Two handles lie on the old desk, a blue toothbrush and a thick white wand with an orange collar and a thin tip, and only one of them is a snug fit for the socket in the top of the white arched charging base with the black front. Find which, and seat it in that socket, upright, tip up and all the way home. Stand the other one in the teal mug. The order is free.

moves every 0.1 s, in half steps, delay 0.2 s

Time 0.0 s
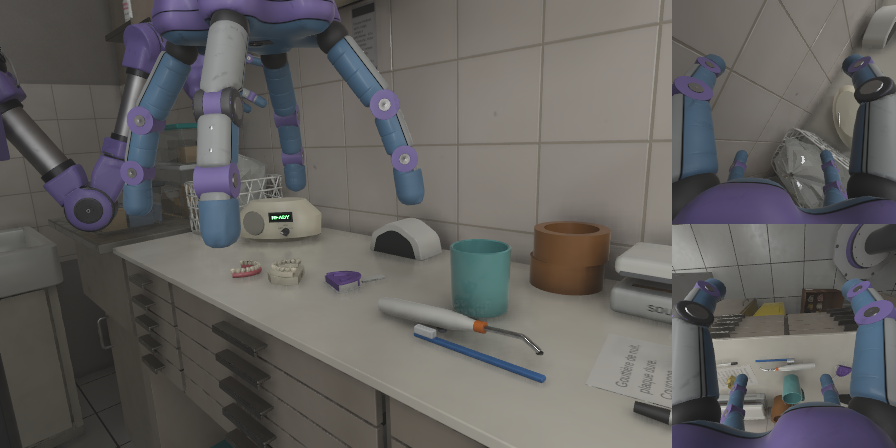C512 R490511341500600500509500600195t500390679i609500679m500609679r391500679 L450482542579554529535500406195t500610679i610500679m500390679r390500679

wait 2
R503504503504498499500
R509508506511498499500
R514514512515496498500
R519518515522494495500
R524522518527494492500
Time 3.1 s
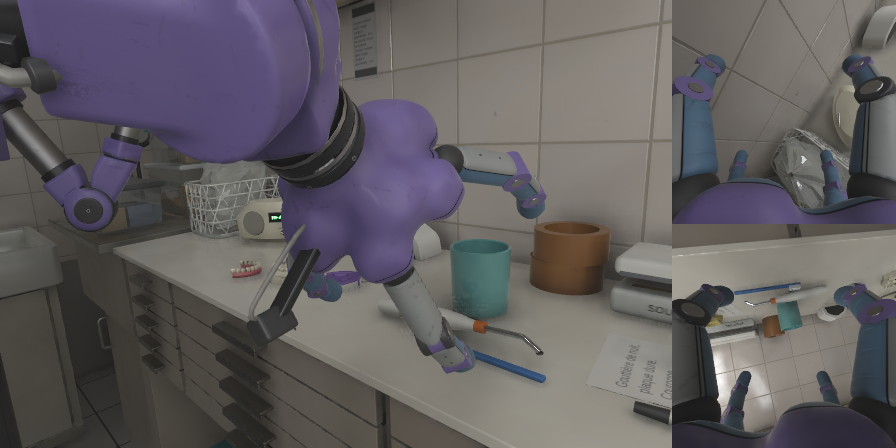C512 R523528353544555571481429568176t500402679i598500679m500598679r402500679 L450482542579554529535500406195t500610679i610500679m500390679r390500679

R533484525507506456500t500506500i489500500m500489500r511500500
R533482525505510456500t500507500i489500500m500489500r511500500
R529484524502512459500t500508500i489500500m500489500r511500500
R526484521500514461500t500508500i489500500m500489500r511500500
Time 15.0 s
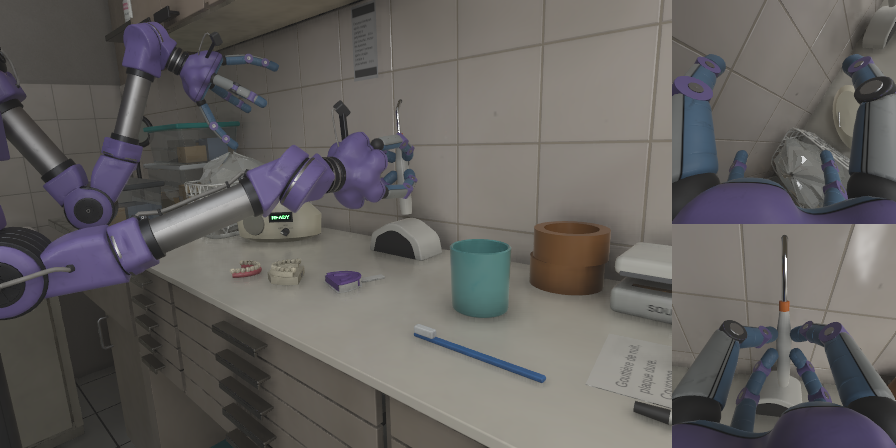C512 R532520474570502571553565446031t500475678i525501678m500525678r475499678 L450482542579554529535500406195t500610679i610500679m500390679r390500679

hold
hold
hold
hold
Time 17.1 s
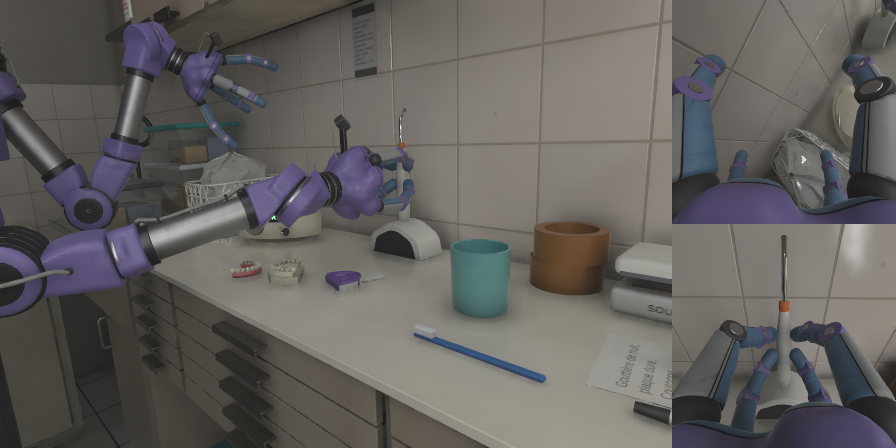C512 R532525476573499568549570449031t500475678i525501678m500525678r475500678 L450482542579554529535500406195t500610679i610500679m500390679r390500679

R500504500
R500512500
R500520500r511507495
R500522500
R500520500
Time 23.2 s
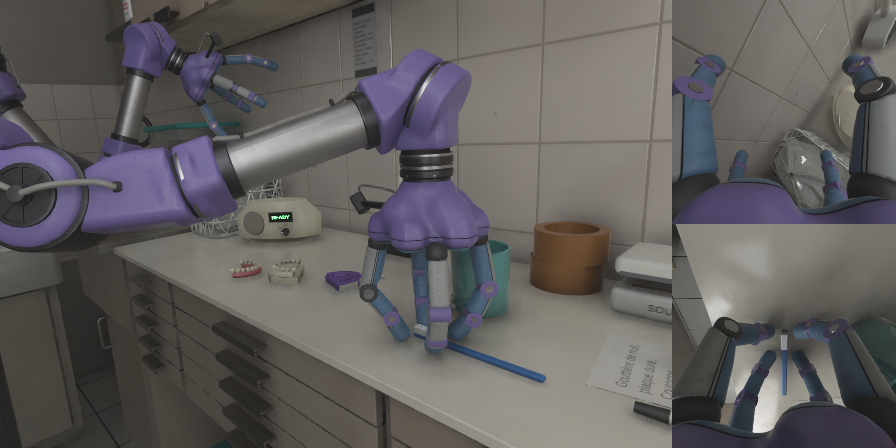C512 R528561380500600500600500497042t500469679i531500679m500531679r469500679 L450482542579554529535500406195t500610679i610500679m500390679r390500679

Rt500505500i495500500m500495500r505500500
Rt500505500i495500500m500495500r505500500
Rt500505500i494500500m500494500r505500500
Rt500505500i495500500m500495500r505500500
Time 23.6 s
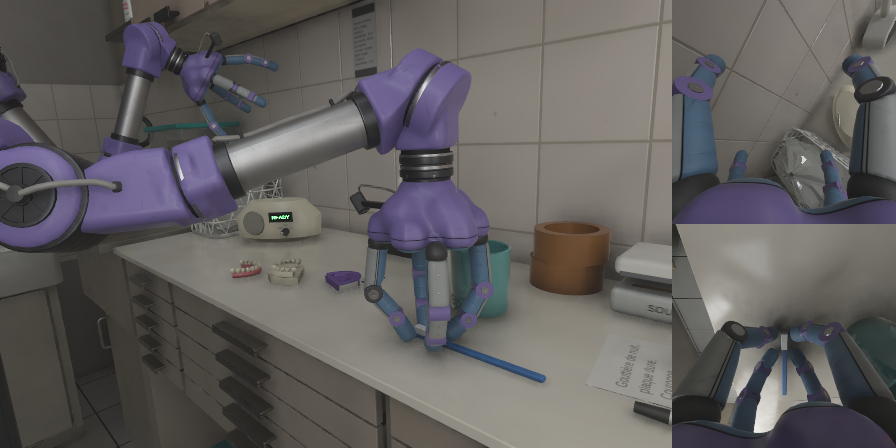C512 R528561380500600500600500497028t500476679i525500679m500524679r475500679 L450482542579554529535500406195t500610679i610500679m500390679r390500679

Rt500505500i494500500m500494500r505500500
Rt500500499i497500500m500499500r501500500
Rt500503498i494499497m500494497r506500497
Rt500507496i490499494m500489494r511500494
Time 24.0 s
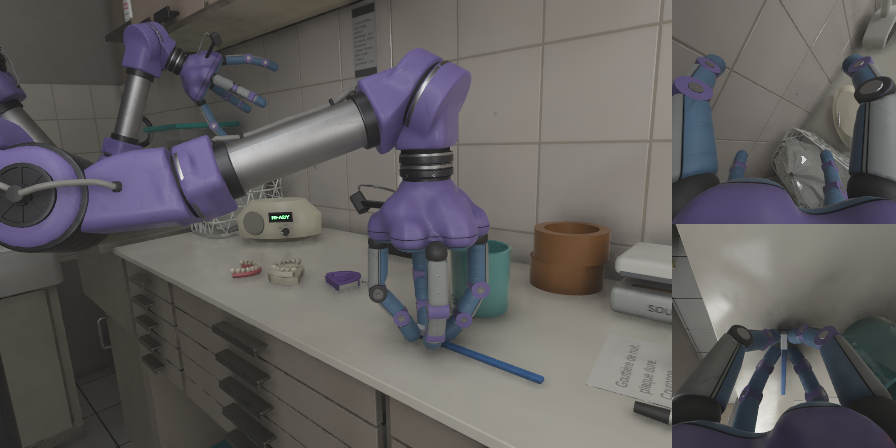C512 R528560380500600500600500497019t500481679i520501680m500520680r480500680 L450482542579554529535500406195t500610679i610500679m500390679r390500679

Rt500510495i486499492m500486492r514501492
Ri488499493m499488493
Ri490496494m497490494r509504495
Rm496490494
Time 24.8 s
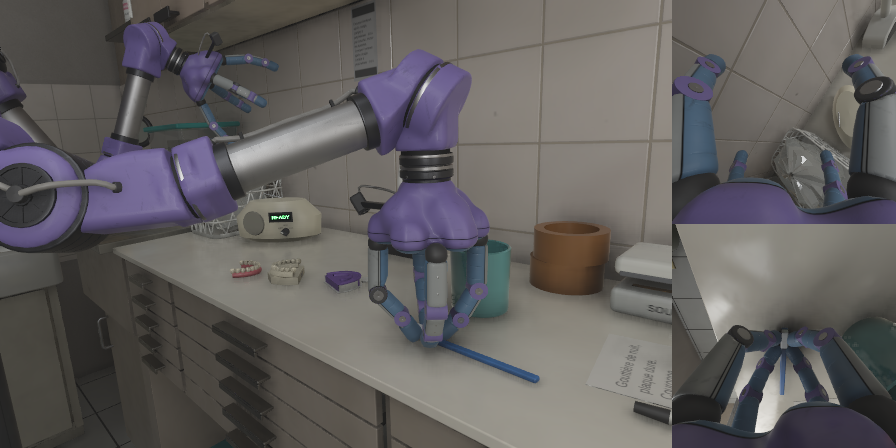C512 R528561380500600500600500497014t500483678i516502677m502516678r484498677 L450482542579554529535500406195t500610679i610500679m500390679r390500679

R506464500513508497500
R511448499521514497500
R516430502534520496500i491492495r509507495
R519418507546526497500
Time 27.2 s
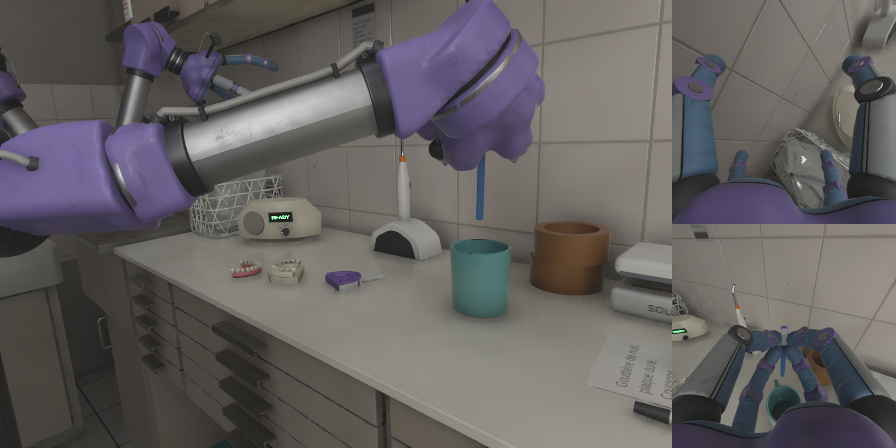C512 R552502406533518593562570465012t500483678i516502678m501514677r485499676 L450482542579554529535500406195t500610679i610500679m500390679r390500679

R495508488478502505500t501509495
R495516488471502507500t501509495
R497530495469502507500t501509495
R501548504473502508500t501509495
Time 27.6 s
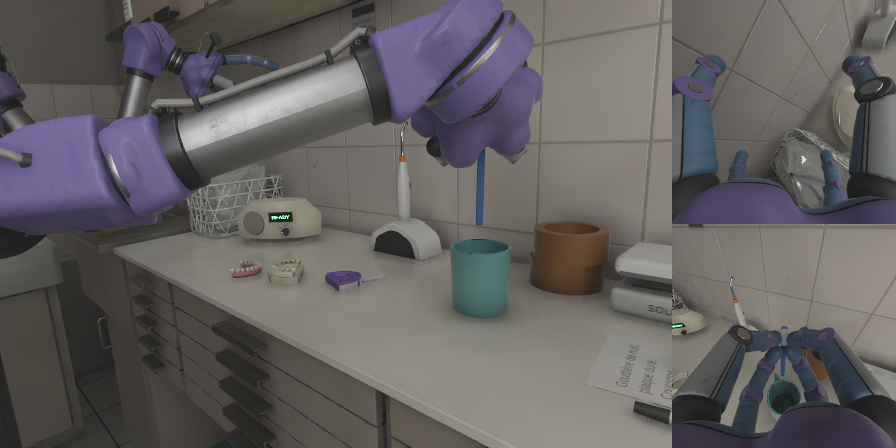C512 R551504405534526590560568458012t500483677i516502677m501514677r485499676 L450482542579554529535500406195t500610679i610500679m500390679r390500679

R504562516477500509500t501509495
R505568520482500508500t501509495
R506566518484500504500t501509495
R505560514486500505500t501509495
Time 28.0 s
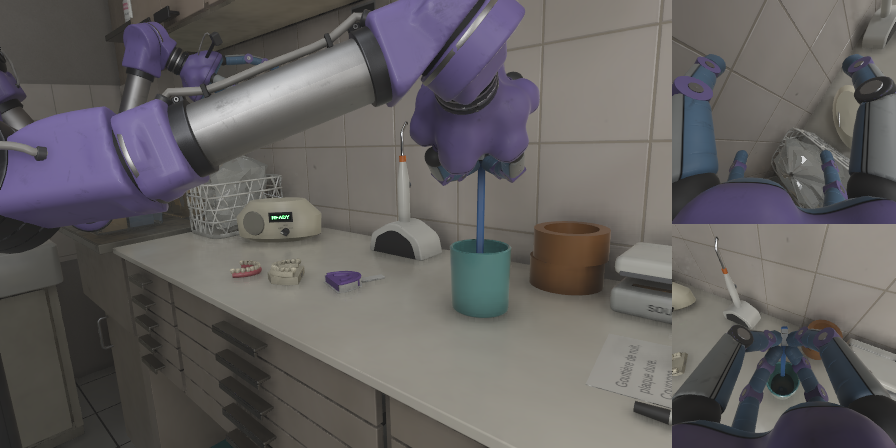C512 R551514405533545583556561445012t500483677i516502677m501514677r485499676 L450482542579554529535500406195t500610679i610500679m500390679r390500679

R505546512491500504500t501509495
R502534509493500502500t501509495r506507497
R501522502t501509495
R500512500t501509495
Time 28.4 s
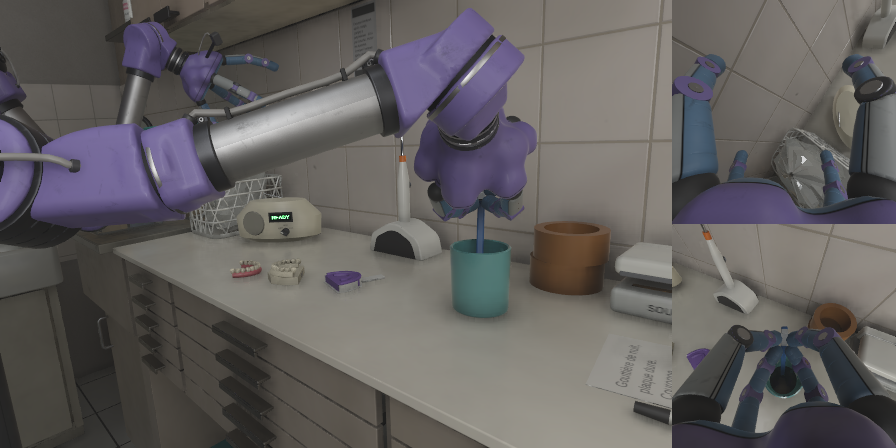C512 R552527408531553579555558440012t500483677i516502677m501514677r485499676 L450482542579554529535500406195t500610679i610500679m500390679r390500679

R500506502t501509495
Rt501509495
R500504500t501509495i489491494m492494497
Rt501509495
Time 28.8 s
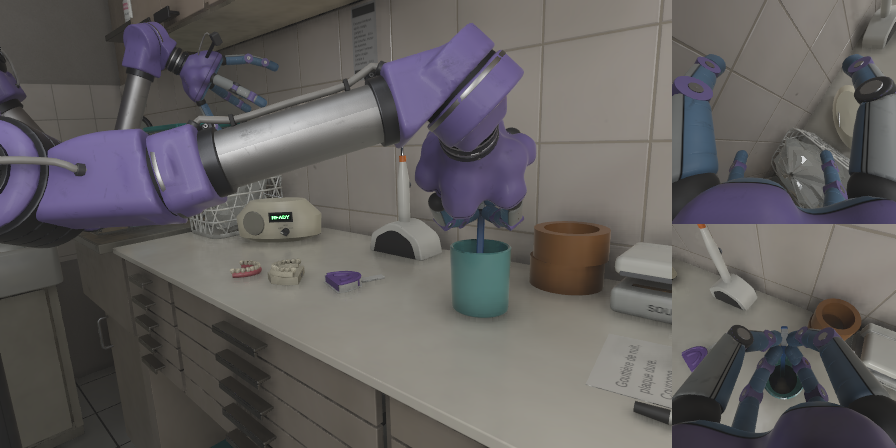C512 R552529409531554578554557439012t500483677i516502677m501514677r485499677 L450482542579554529535500406195t500610679i610500679m500390679r390500679

Rt501507497i492496496m496495498r504504498
Rt500502499i497498499m498498499r502502499
R500500500t500499500i501500500m500501500r499500500
R497498495t500497500i503499500m500504500r496500500
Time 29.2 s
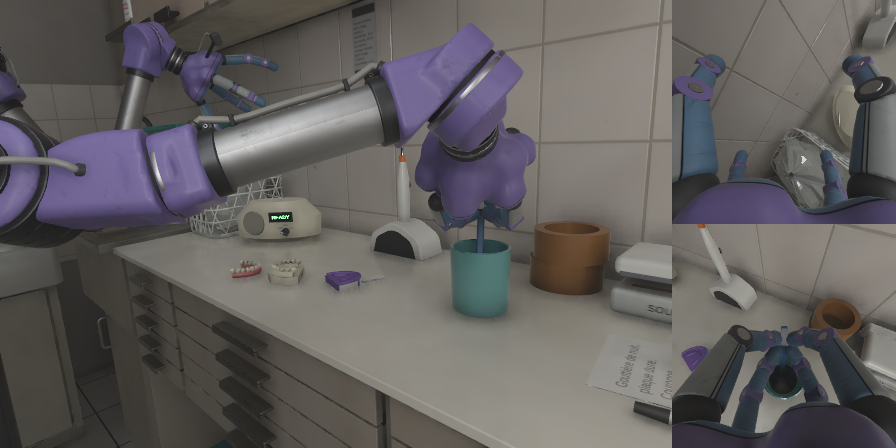C512 R552530409531555578554557439012t500483678i516502678m501514677r485499677 L450482542579554529535500406195t500610679i610500679m500390679r390500679

R495492488t500495499i505499499m500506500r494500500
R490480475t500490500i511498500m499512501r489501501
R487468464t500490501i511498501m499511502r490501502
R481458452t500494501i507498501r492501502
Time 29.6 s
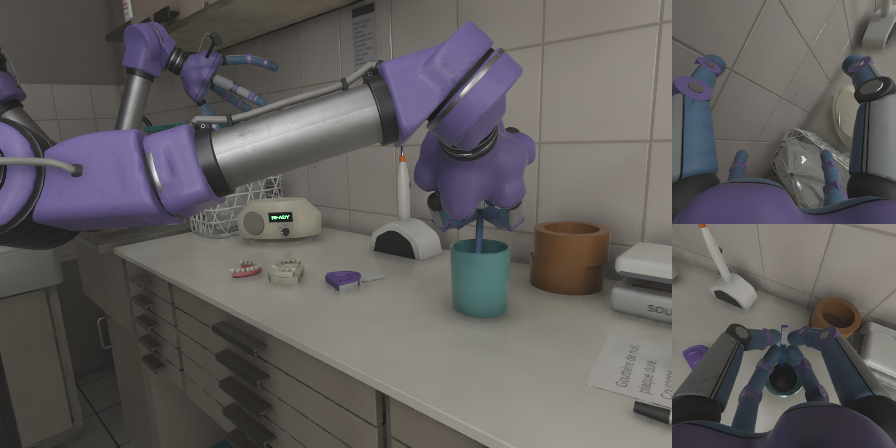C512 R552529408531555578554557438018t500480678i519502678m502517677r482499676 L450482542579554529535500406195t500610679i610500679m500390679r390500679

R479452445500500500500t500494501i507499501m499509502r491501502
R479450445t500490500i511500500m499513501r487501501
R480454450
R485466463m500508500r492500500
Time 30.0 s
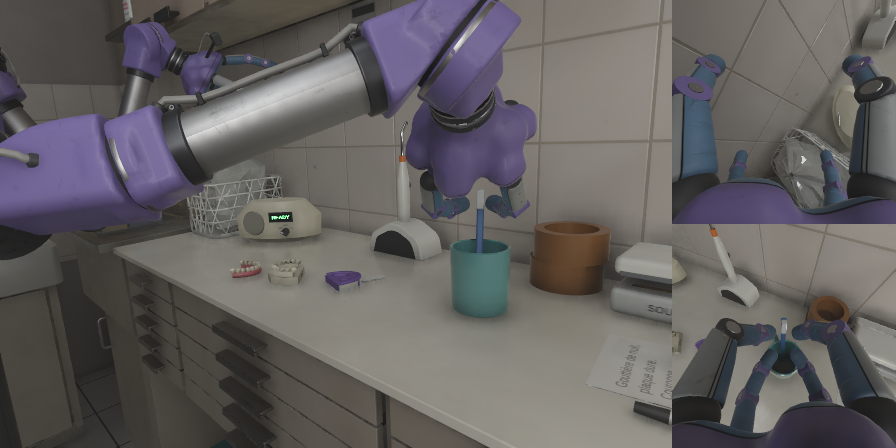C512 R548521398531555578554557438038t500470679i529500678m501528678r472500678 L450482542579554529535500406195t500610679i610500679m500390679r390500679

R491476477m500504500
R496490491
hold
hold
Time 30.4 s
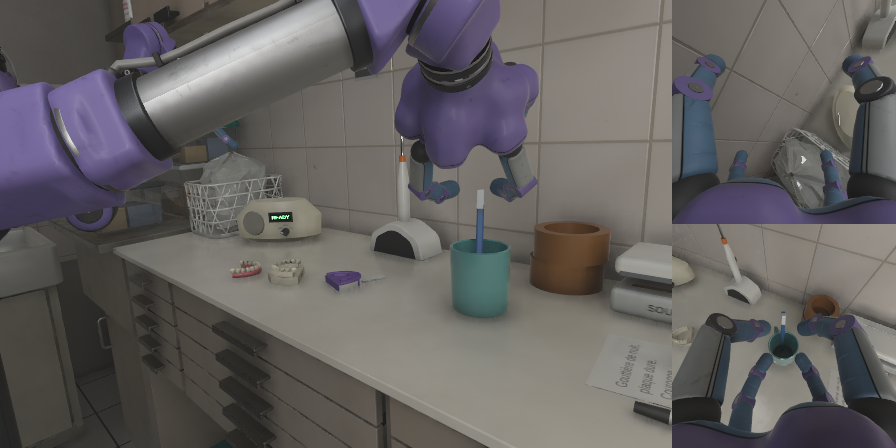C512 R545513390531555578554557438058t500461679i539500678m500539679r461500679 L450482542579554529535500406195t500610679i610500679m500390679r390500679

hold
hold
hold
hold
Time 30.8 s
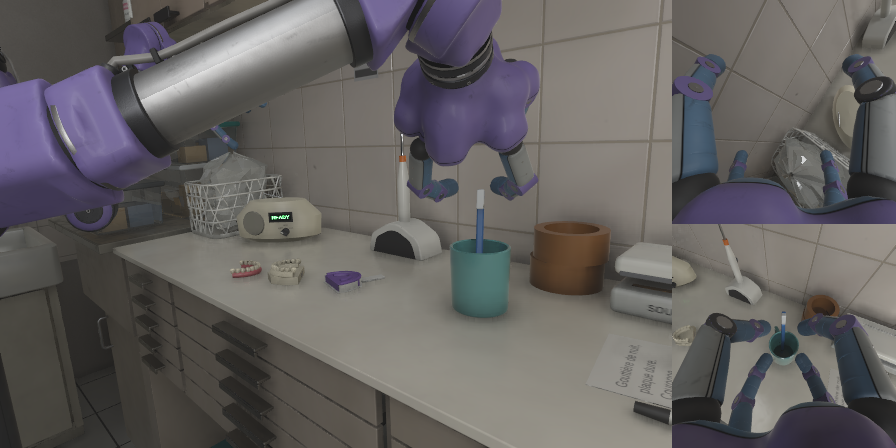C512 R545513389531555578554557438059t500461679i539500678m500540679r460500679 L450482542579554529535500406195t500610679i610500679m500390679r390500679

hold
hold
hold
hold
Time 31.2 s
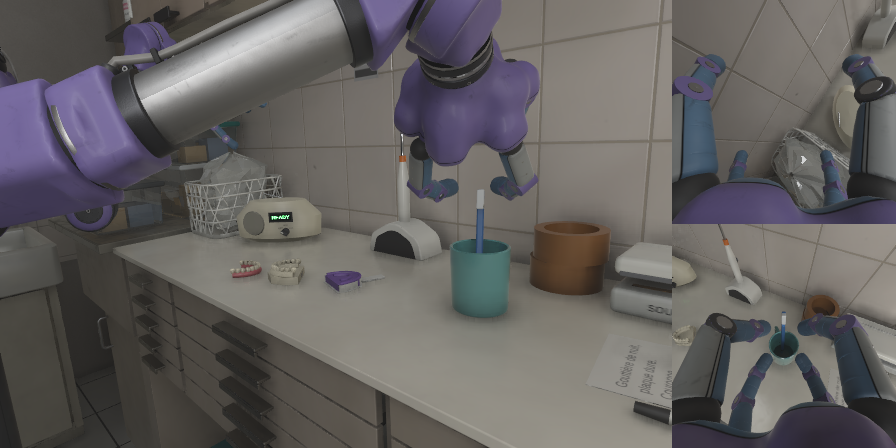C512 R545513389531555578554557438059t500461679i539500678m500540679r460500679 L450482542579554529535500406195t500610679i610500679m500390679r390500679

done
